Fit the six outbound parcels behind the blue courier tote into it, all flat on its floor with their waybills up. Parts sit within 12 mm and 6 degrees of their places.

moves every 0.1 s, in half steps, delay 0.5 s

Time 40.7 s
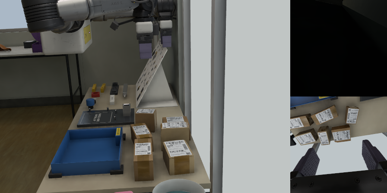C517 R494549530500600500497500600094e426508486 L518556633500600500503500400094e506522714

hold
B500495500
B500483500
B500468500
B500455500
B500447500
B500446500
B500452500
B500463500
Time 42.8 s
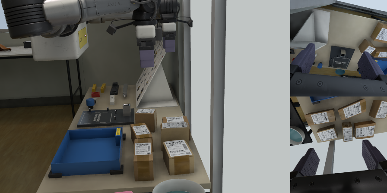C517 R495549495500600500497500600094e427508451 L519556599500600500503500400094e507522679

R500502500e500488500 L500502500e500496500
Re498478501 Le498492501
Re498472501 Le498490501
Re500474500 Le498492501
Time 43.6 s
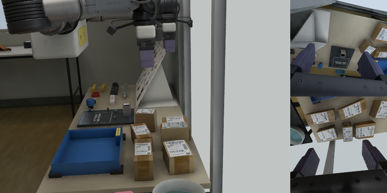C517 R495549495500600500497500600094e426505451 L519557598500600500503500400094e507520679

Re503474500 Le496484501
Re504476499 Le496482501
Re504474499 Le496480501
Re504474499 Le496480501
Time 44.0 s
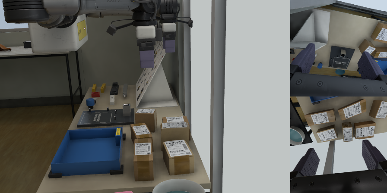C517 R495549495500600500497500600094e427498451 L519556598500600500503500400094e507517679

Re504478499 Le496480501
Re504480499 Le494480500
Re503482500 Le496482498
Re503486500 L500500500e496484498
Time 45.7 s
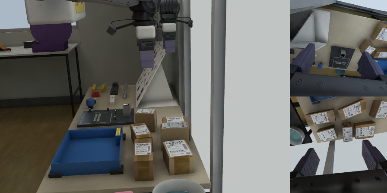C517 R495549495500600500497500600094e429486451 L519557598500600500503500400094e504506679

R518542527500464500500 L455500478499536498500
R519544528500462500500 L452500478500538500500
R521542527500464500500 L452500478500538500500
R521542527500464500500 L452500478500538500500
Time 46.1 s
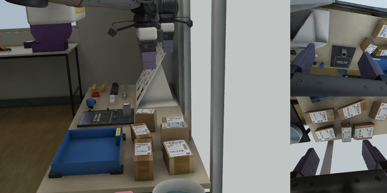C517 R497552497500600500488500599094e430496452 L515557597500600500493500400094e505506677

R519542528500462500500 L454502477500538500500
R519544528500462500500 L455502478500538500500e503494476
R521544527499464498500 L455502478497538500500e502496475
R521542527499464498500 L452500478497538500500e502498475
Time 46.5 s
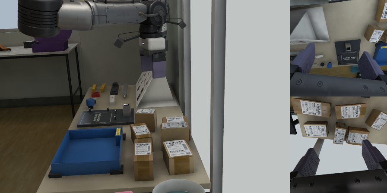C517 R501561503500600500462500592094e435512457 L505557592501600500467500406094e505506674

R519542528500464500500 L452502478500538500500
R519542528502464499500 L454502477500536500500
R521542527502462499500 L454504477500536500500
R521542527500462500500 L452504478500538500500
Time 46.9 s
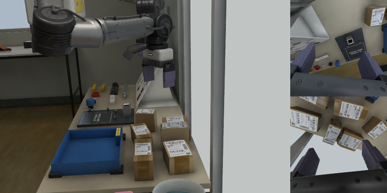C517 R505571509499600500437500578094e440522462 L495557587501600499441500419094e506506668

R519542528500464500500 L452502478499538498500
R519542528500464500500 L453502479499538498500
R519544528500464500500 L452504478498538501500
R521542527499464498500 L454504477498536501500
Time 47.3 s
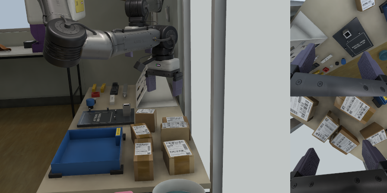C517 R509580515500600500418500557094e444529467 L485557582501600498421499439094e506506661

R519540526500464500500 L455504478500536500500
R516538525500466500500 L454504477500538500500
R515534524500470500500 L454502477499538498500
R510522515500480500500 L456502480499534498500
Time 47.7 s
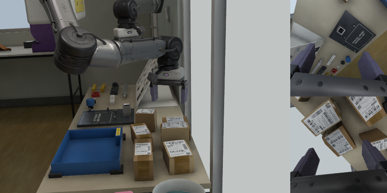C517 R514590521499600500405499532094e450535474 L474558577501600497406500465094e505507653

R507512508502490499500 L462504483500530500500
L474504488500520500500
L486502493500510500500
hold
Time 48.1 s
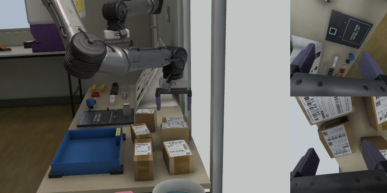C517 R518600528499600500400499504094e454539479 L463559572500600497400500496094e504507644

hold
hold
R500506503500500497500
R498512507499500493500
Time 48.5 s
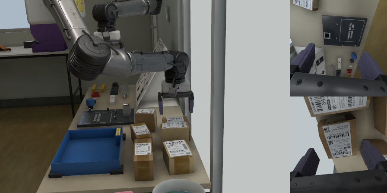C517 R519601529500600500400500499094e455540480 L457560569500600497401500512094e503507638

R496518511498500491500
R498522510499500490500
R498524504501500492500
R498524501501500492500
R500522500
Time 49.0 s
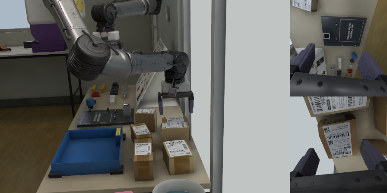C517 R519602529502600500400502499094e454540480 L457560569500600497401500512094e503507638

R501518502
R504514502
R504510499
R504506499
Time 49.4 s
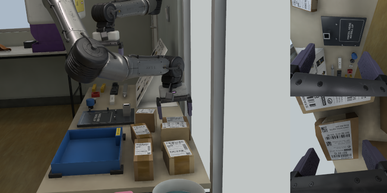C517 R518607530508600500400508499094e452542481 L457560569500600497401500512094e503507638

R504506499500500503500
R504508499500500506500
R503510500499500508500
R501510502501500510500
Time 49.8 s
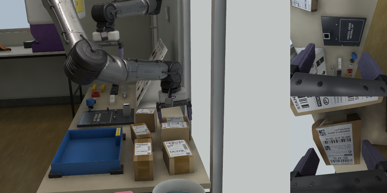C517 R519611531510600500400510499094e452544482 L457560569500600497401500512094e503507638

R498508501501500510500
R497504500499500508500
R499502498500500503500
hold
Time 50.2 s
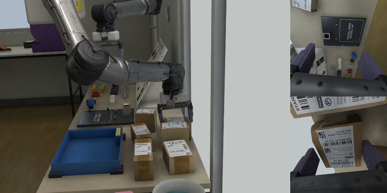C517 R519612530506600500400506499094e454544484 L457560569500600497401500512094e503507638

R500500500500500500493
R500502500
hold
hold
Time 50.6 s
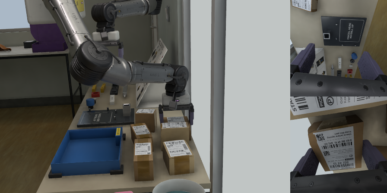C517 R519613531499600500400499499094e455545485 L457560569500600497401500512094e503507638

hold
hold
R500494500
R500484500
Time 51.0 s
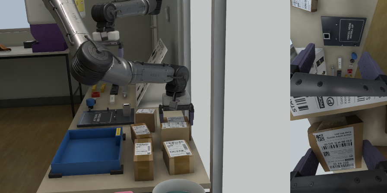C517 R519614531500600500400500499092e455545485 L457560569500600497401500512094e503507638

R501460502
R502436499
R497418497500502500500
R490414498500506500500
R472426495500516500500
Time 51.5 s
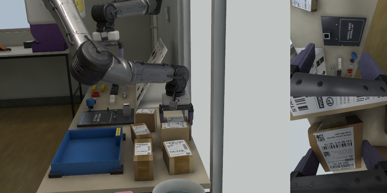C517 R519611531500600500400500499091e455544485 L457560569500600497401500512094e503507638

R454446492500526500500
R438470490500532500500
R433488489500536500500
R430496489500536500500
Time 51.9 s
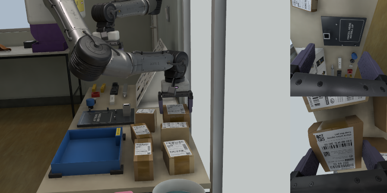C517 R518596530500600500400500501091e455539479 L457560569500600497401500512094e503507638

R430498489501536502500
R431500488501538502500
R431500488500538500500
R430500489500536500500
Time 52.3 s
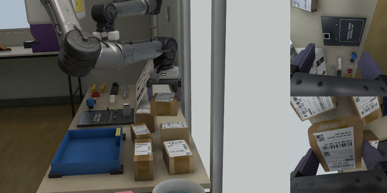C517 R506589528500600500403500524091e447535472 L457560569500600497401500512094e503507638

R430498489500536500500
R431498488498538501500
R433498489500538500500
R430500489501536502500
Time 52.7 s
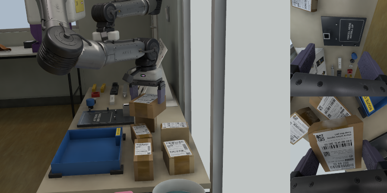C517 R491589526500600500414500550091e436531466 L457560569500600497401500512094e503507638

R429500487501536502500
R431498488500538500500
R431498488500538500500
R430500489498536501500
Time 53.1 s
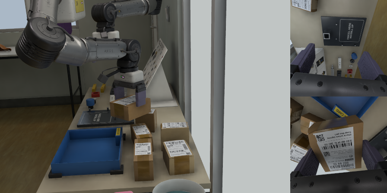C517 R475589523500600500431500573091e426524461 L457560569500600497401500512094e503507638

R430504489498536501500
R430518489500538500500
R431534488501538502500
R436546489501534502500
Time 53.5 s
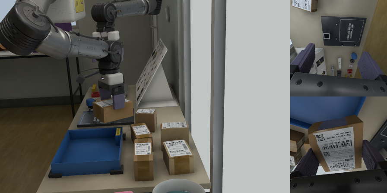C517 R460589521500600500454500589091e420513456 L457560569500600497401500512094e503507638

R445548492500528500500
R464536494500520500500
R480518496500512500500
R493506498
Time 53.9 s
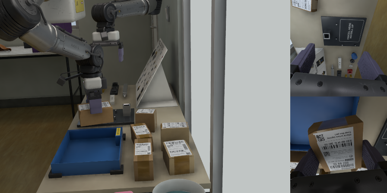C517 R445593518500600500481500598091e415506454 L457560569500600497401500512094e503507638

hold
hold
hold
R502500499
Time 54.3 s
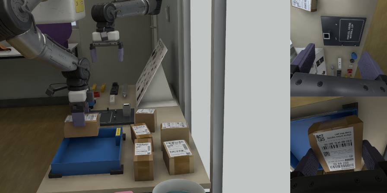C517 R436601517500600500497500600091e411508454 L457560569500600497401500512094e503507638

R502504499
R502510499
R501516502
R501520502
R500524500
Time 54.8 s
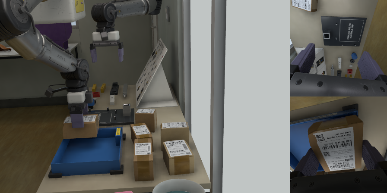C517 R436601517500600500497500600091e410509455 L457560569500600497401500512094e503507638

R500524500
R500524500
R500522500
R500520497
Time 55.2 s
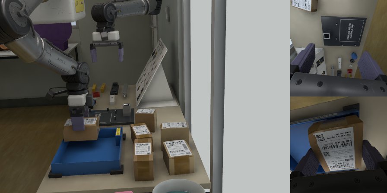C517 R436605517500600500497500600091e409512456 L457560569500600497401500512094e503507638

R500512500
R500506500
hold
hold
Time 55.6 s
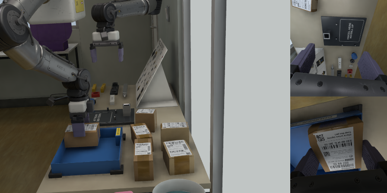C517 R436611517500600500497500600091e407516458 L457560569500600497401500512094e503507638

R500500500497500500504
hold
R500502500500500500510
hold
hold
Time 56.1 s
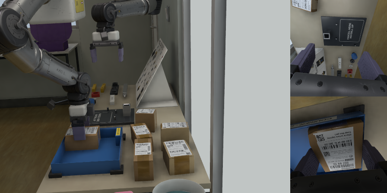C517 R436612517500600500497500600091e406518458 L457560569500600497401500512094e503507638

R500502500
hold
hold
hold
